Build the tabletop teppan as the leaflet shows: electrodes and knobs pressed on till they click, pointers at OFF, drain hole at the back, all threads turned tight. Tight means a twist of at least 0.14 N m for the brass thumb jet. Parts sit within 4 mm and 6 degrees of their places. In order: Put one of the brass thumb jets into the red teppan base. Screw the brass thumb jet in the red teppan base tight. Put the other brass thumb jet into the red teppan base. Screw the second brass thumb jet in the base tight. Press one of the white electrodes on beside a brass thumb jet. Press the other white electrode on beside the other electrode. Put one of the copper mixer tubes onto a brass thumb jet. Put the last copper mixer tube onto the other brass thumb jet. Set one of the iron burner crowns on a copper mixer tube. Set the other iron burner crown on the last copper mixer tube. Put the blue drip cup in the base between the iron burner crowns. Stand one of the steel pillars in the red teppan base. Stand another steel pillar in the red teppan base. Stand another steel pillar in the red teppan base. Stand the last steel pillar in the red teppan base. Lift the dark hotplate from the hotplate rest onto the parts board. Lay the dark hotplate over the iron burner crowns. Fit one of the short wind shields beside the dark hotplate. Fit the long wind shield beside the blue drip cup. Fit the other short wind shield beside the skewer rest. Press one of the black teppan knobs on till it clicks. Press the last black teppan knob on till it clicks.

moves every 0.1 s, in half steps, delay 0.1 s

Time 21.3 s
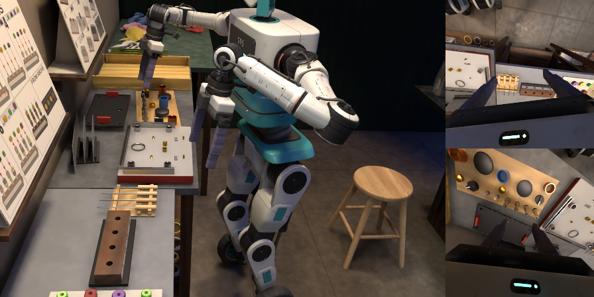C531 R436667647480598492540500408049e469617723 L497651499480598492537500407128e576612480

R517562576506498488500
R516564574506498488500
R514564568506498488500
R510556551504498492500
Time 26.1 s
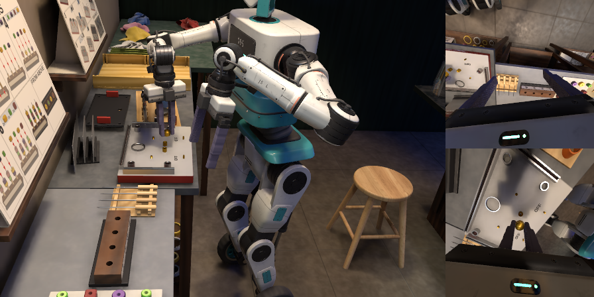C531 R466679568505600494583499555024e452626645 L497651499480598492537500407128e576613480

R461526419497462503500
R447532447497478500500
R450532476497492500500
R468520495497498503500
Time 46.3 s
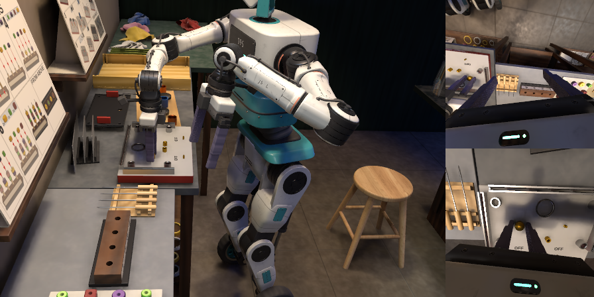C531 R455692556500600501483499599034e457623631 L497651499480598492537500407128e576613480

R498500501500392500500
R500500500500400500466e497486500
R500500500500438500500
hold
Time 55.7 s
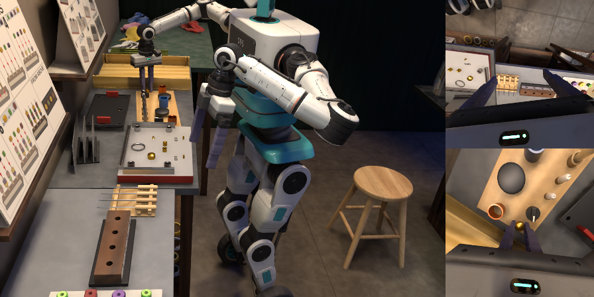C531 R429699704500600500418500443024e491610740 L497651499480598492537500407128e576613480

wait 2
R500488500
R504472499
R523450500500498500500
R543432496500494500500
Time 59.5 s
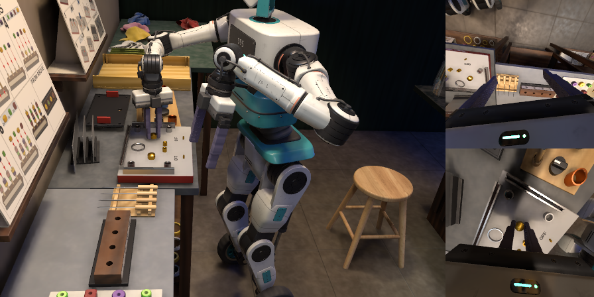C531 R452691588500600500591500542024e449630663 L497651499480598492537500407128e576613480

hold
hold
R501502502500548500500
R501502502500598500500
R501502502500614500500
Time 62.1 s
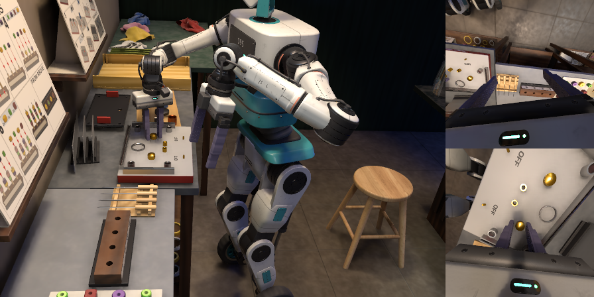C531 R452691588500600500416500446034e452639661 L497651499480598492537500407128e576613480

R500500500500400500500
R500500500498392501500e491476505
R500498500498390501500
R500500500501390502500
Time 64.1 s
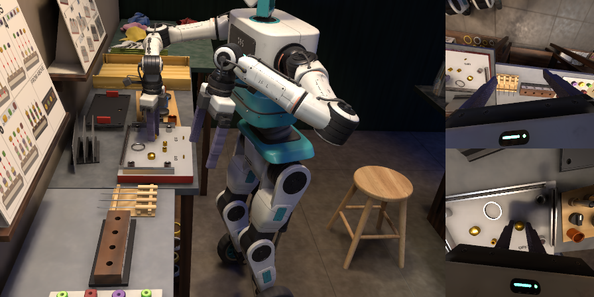C531 R452691588500600500498500600034e447622663 L497651499480598492537500407128e576612480

R500500500498392501500
R498500501500390500500
R500500500500390500500e497484497
R500500500500390500500
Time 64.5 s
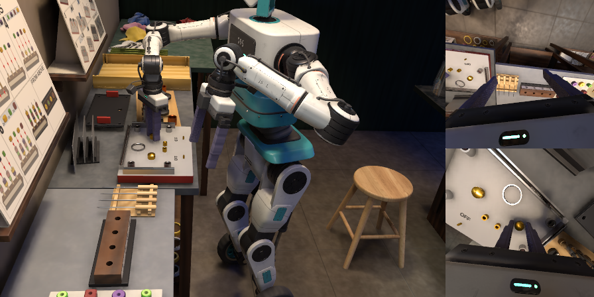C531 R452691588500600500418500557034e447620663 L497651499480598492537500407128e576612480

R500500500500416500466
R500500500500462500500
hold
hold
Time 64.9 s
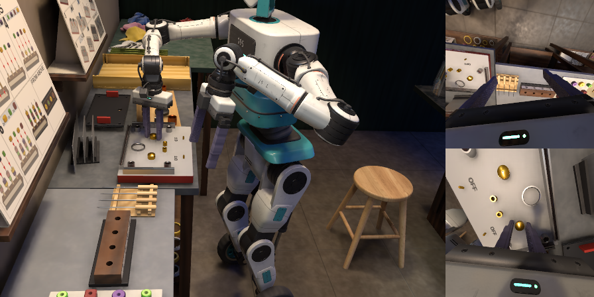C531 R452691588500600501405500533026e447619662 L497651499480598492537500407128e576613480

R500500500500500500500
hold
R500500500500526500500
R500500500500570500500
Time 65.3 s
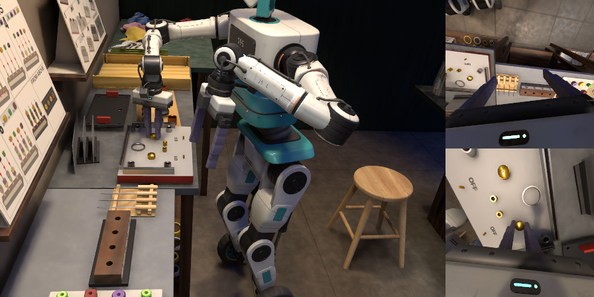C531 R452691588500600500408500540024e447619662 L497651499480598492537500407128e576613480

R500500500500600500500
R500500500500608500500
R500500500500610500500e501506502
R500500500500612500500
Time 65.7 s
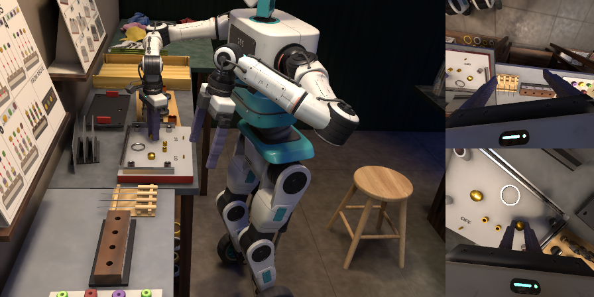C531 R452691588500600500465500594024e447621663 L497651499480598492537500407128e576612480

R498500501500612500500
R498500501500610500500
R498500501500610500500e501508502
R498500501500610500500 L498500501
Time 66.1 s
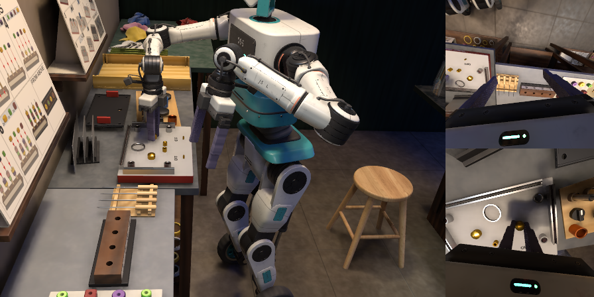C531 R452691588500600500547500588024e448624663 L497651499480598492537500407128e576612480

R500500503500610500500
R500500503499612498500
R500500503499612498500e501508504
R500500503500610500500
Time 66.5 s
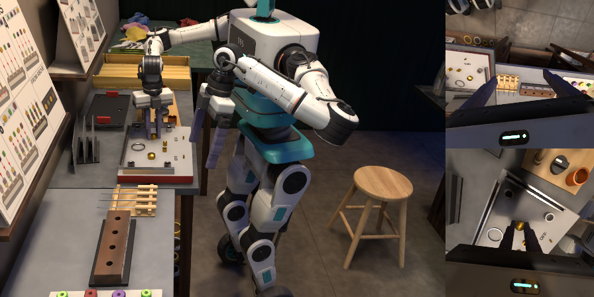C531 R452691588500600499597500522024e448626663 L497651499480598492537500407128e575613480

R500500503502610499500
R500500503502610499500
R500500503502610499500
R500500503500610497500e504514499
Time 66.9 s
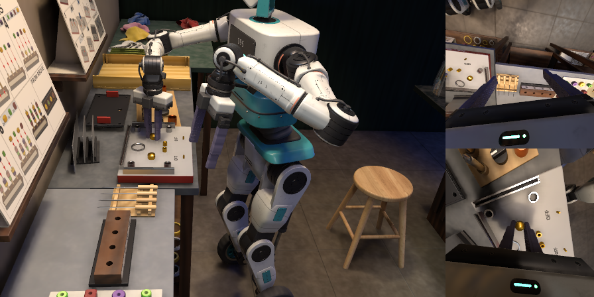C531 R452691588499600500582500442024e449630663 L497651499480598492537500407128e575613480

R501500502500610497500
R501500502499610498500
R501500502499610498500e504514499
R501500502499610498500
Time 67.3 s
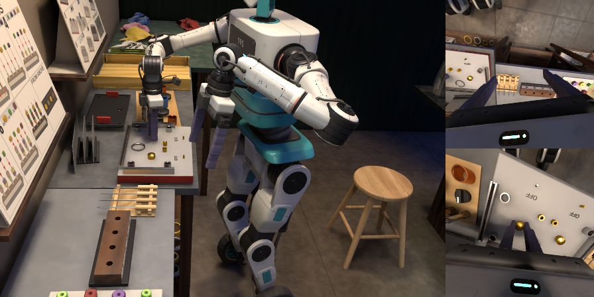C531 R452692588499600500511500401024e450633662 L497651499480598492537500407128e575613480

R501500502499612498500
R501500502499612498500
R501500502499610498500
R501500502499610498500e506516498
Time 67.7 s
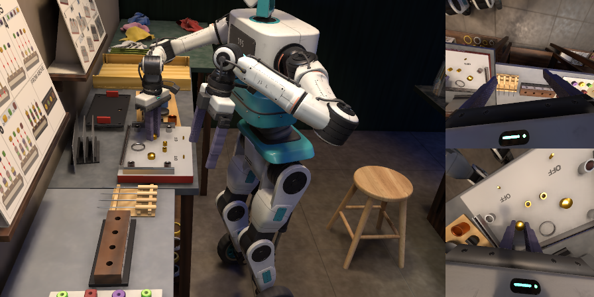C531 R452692588500600500432500427024e452638661 L497651499480598492537500407128e575613480

R500500500499584498500
R500500500500540500500
hold
hold
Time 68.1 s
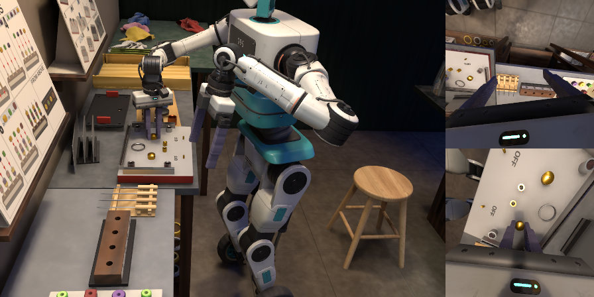C531 R452692588500600500409500458024e452640661 L497651499480598492537500407128e575613480

R500500500500500500510
L502500499
hold
hold
R500500500500492500500
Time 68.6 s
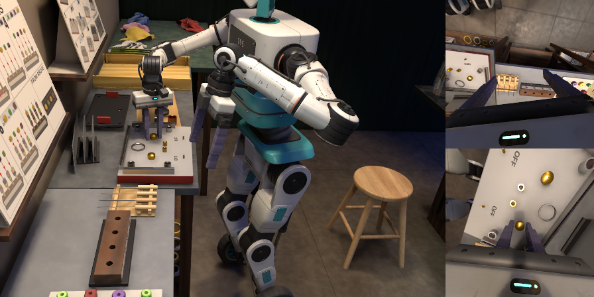C531 R452692588500600500409500458034e452640661 L497651499480598492537500407128e576613480

R500500500500452500500
R500500500500410500500
R500500500500394500500
R500500500500390500500
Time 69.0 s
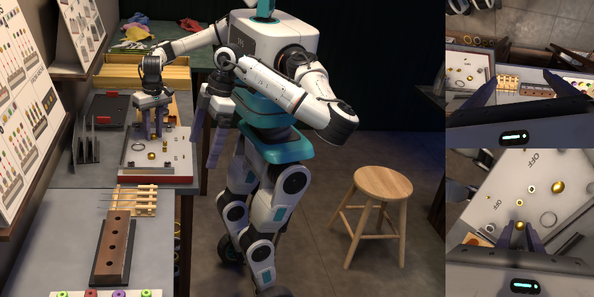C531 R452692588500600500438500422034e451637662 L497651499480598492537500407128e576613480

R500500500500390500500e491476505
R500498500500390500500
R500500500500390500500
R500500500500390500500
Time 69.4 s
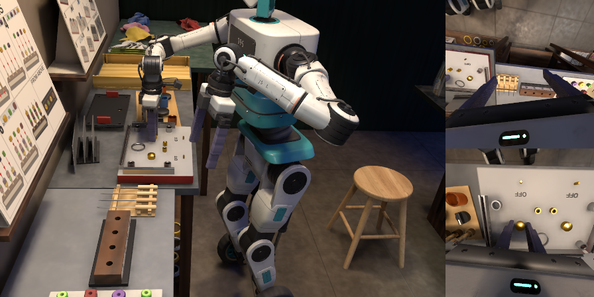C531 R452691588500600500517500402034e450633662 L497651499480598492537500407128e576613480

R500500500498390501500
R500500500498388501500e494478502
R500500500500388500500
R500500500501390502500
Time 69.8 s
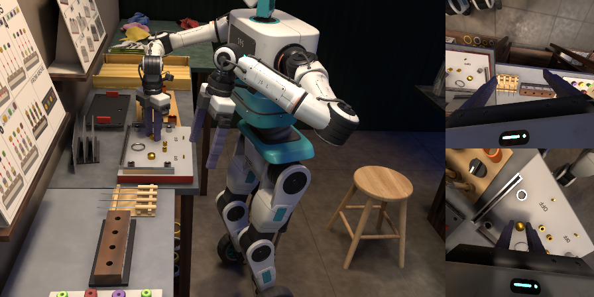C531 R452692588500600500591500458034e449629663 L497651499480598492537500407128e576612480

R500500500501390502500
R502500499500390500500
R500500500500390500500
R500500500500390500500e496482501
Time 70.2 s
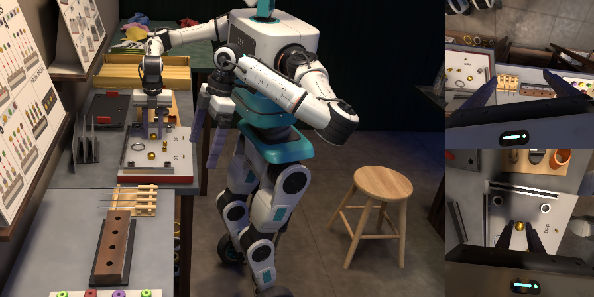C531 R452692588500600500592500540034e448626663 L497651499480598492537500407128e576612480

R500500500500390500500
R500500500498390501500
R500500500498390501500
R500500500500390500500
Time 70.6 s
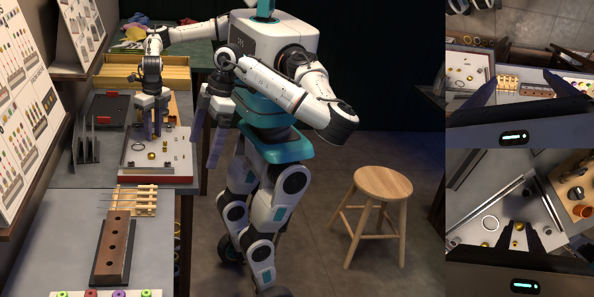C531 R452692588500600500541500591034e447623663 L497651499480598492537500407128e576613480

R500500500500390500500
R500500500498390501500e497484500
R500498500498388501500
R500498500500388500500
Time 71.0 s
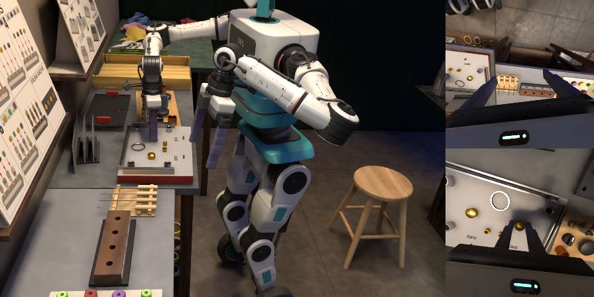C531 R452692588500600500458500591034e447621663 L497651499480598492537500407128e576613480

R500500500501390502500
R500502500501398502466
R500500500500436500500
hold
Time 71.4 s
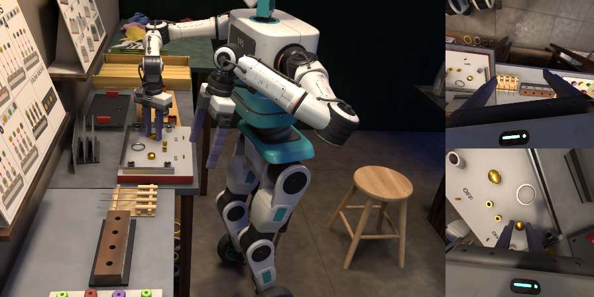C531 R452692588500600501406500533034e447620662 L497651499480598492537500407128e576613480

hold
hold
R500500500500500500500
R500500500500508500500
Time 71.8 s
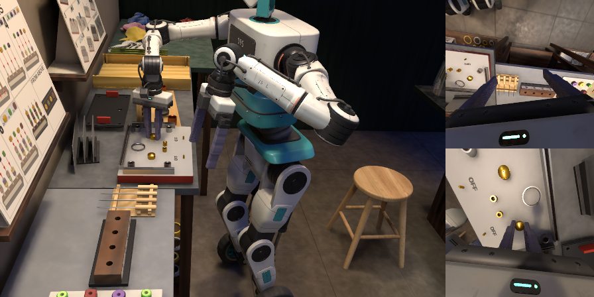C531 R452691588500600500405500532024e447620662 L497651499480598492537500407128e576613480

R500500500500548500500e500498500
R500500500500588500500
R500500500500606500500
R500500500500610500500
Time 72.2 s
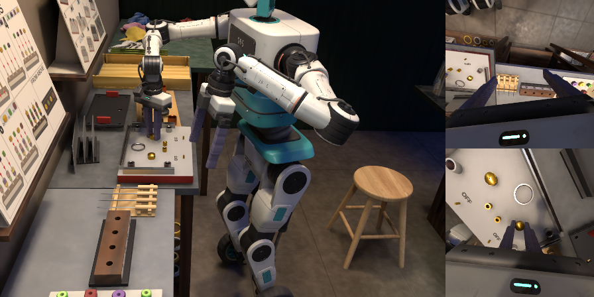C531 R452692588500600500429500571024e447621663 L497651499480598492537500407128e576612480

R500500500500610500500e501508502
R500500500500610500500
R500500500500612500500
R500500500499612498500e501508502
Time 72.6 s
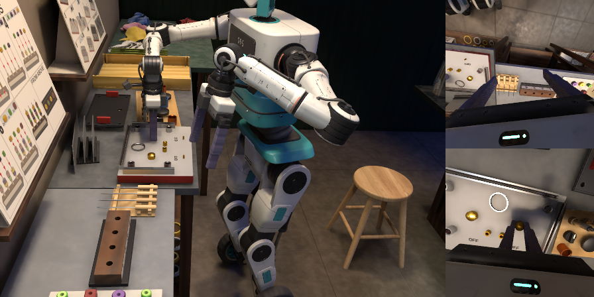C531 R452692588500600500506500600024e447623663 L497651499480598492537500407128e576612480

R498500501499610498500
R498500501500610500500
R498500501500610500500
R498500501500610500500
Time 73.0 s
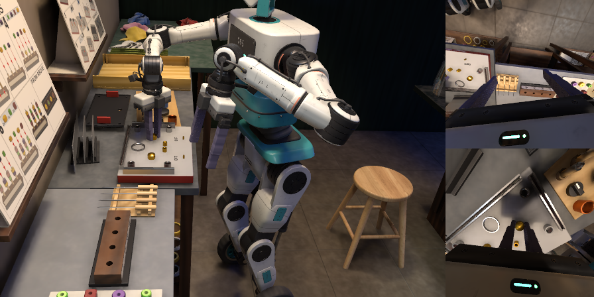C531 R452692588500600500579500561024e448626663 L497651499480598492537500407128e576612480

R500502503500610500500e501508502
R500502503500610500500
R500502503499612498500
R500502503499612498500
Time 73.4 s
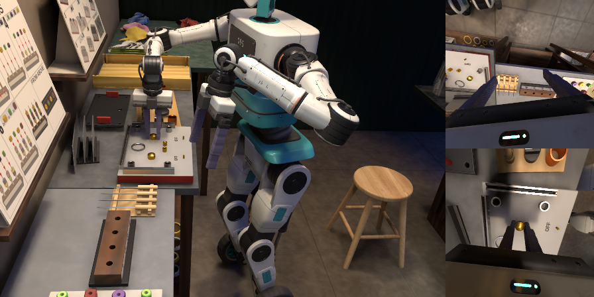C531 R452692588500600499596500471024e448628663 L497651499480598492537500407128e576613480

R500502503500610497500
R501502502500610497500e503512497
R501502502500610497500
R501502502500610497500
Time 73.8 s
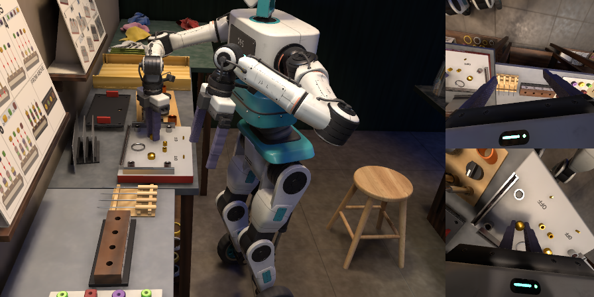C531 R452692588499600500551500414024e449631663 L497651499480598492537500407128e576613480

R501502502499610498500
R501502502499610498500
R501502502499610498500e506516498
R501502502499612498500
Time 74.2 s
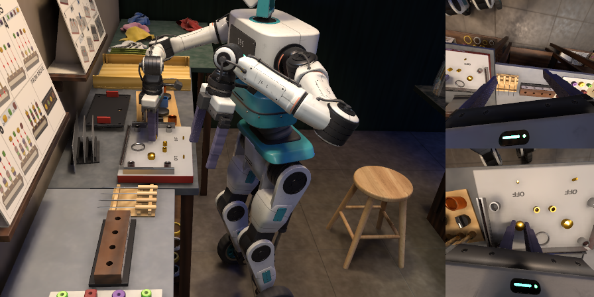C531 R452692588499600500469500405024e451636662 L497651499480598492537500407128e576613480

R501502502499612498500
R500502500499602498500
R500502500500562500500
R500500500500522500500
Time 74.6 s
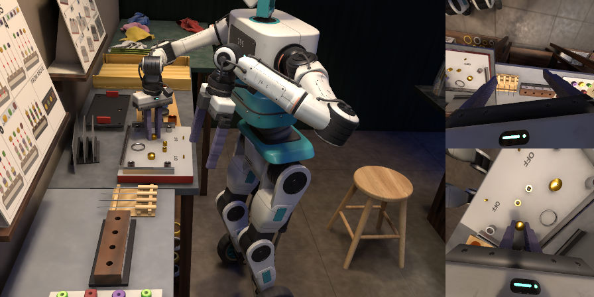C531 R452692588500600500411500454024e453640661 L497651499480598492537500407128e576613480

hold
hold
R500500500500500500510
hold
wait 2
